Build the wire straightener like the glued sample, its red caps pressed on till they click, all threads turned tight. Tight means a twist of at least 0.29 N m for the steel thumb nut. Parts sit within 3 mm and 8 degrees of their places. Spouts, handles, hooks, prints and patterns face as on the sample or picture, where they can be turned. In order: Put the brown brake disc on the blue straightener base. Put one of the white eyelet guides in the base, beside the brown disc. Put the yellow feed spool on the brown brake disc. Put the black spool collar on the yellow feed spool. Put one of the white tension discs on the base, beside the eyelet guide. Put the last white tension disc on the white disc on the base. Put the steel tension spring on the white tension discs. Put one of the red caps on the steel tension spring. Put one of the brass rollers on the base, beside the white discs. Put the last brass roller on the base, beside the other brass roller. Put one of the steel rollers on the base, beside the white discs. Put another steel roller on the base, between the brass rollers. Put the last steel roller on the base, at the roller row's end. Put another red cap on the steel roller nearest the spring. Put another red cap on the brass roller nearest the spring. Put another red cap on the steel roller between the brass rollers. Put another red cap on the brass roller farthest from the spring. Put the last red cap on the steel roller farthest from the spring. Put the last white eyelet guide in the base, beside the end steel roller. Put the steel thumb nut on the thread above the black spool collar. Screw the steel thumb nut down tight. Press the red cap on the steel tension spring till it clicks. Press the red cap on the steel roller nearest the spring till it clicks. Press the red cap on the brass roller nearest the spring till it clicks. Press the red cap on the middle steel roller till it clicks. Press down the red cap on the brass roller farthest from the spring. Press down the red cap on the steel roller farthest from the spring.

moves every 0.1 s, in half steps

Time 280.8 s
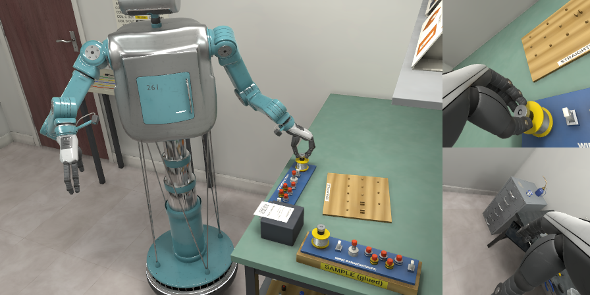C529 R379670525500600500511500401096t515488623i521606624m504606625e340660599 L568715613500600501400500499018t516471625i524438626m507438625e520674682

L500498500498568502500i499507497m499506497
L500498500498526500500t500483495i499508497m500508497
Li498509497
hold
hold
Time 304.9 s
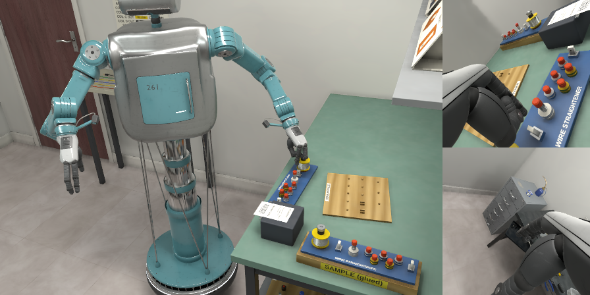C529 R379670525500600500511500401096t515488623i521606624m504606625e340660599 L561714598500599483453515587000t521456580i518454624m506456574e538654697

L483502469
hold
L499502496
hold
hold
hold
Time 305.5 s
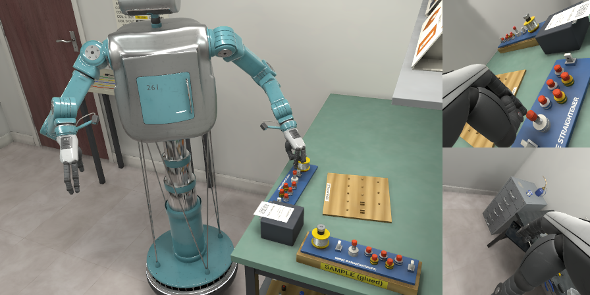C529 R379670525500600500511500401096t515488623i521606624m504606625e340660599 L558714593500599483453515587000t521456580i518452625m506456574e538657693

L500508502
L500518502
L499522504
L499520504
L499522508
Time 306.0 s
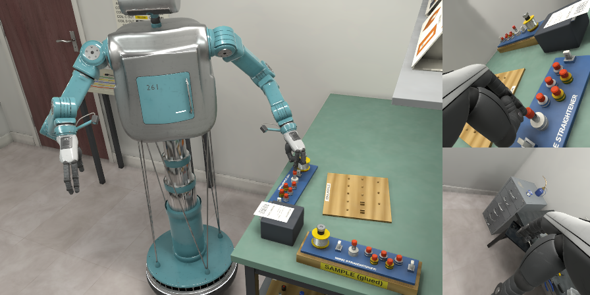C529 R379670525500600500511500401096t515488623i521606624m504606625e340660599 L558717593500598482453516587000t521456580i518452625m506456574e537658693

L498528510i499500500
L498532510
L498534512
hold
hold
hold
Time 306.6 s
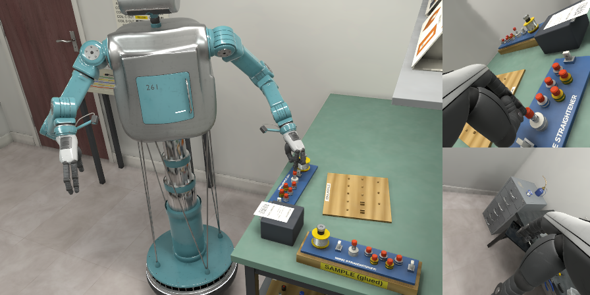C529 R379670526500600500511500401096t515488623i521606624m504606625e340660599 L558717593501598480453518587000t521456580i517451625m506456574e536658694

L499518506
L500504502
L500492500i500502499
L500480498i500502499
L498472489
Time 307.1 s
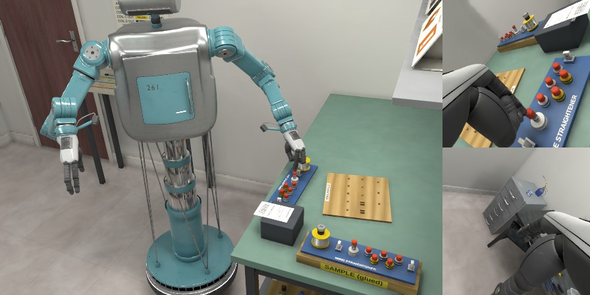C529 R380670525500600500511500401096t515488623i521606624m504606625e340660599 L558715593500599483453515587000t521456580i517453624m506456574e537658694

L495478479
L492502460i500501500
L490526450
L491538458i500499500
L496536477
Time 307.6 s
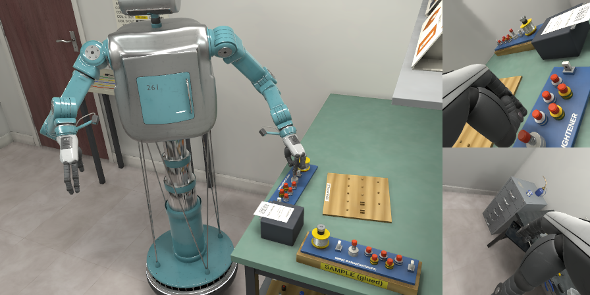C529 R379670525500600500511500401096t515488623i521606624m504606625e340660599 L556717584500599483453515587000t521456580i517453624m506456574e537663685

L497522491
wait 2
L500500500
hold
L500504500i500498501
L500512500
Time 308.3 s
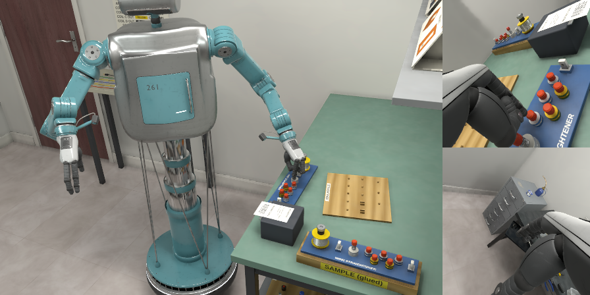C529 R379670525500600500511500401096t515488623i521606624m504606625e340660599 L556720583500599483453515587000t521456580i518454624m506456574e536665684

L500520502
L499522506
L499522506
L498528510i499499500
L498534512
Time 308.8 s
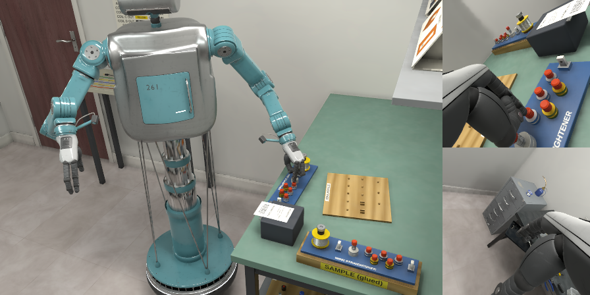C529 R379670526500600500511500401096t515488623i521606624m504606625e340660599 L556723583500598481453517587000t521456580i518453624m506456574e535665684

L498536512
L498538514i499498501
hold
Li499497501
hold
hold
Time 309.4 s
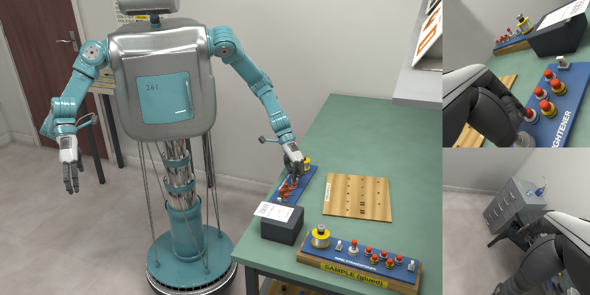C529 R379670526500600500511500401096t515488623i521606624m504606625e340660599 L556723583501598480453518587000t521456580i517453624m506456574e534666684

L501522506i499497501
L502504502
L502492498
L498482498i500499500
L483482493i500501500
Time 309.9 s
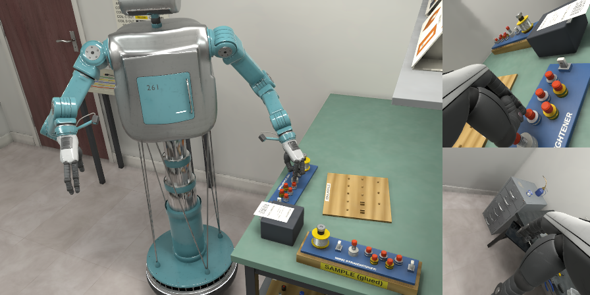C529 R380670525500600500511500401096t515488623i521606624m504606625e340660599 L556721583500599483453515587000t521456580i517450625m506456574e536665684

L467492492i500502499
L463498490
L469500493i500501500
L483500495i500502500
Li500501500
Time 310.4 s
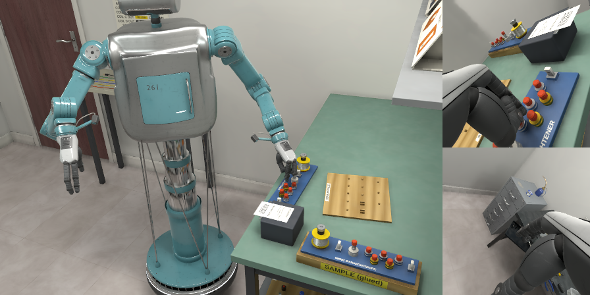C529 R379670525500600500511500401096t515488623i521606624m504606625e340660599 L548720581500599483453515587000t521456580i517453624m506456574e531668683

Li500501500
hold
Li500499500
L500504502
L500512502
L497520504
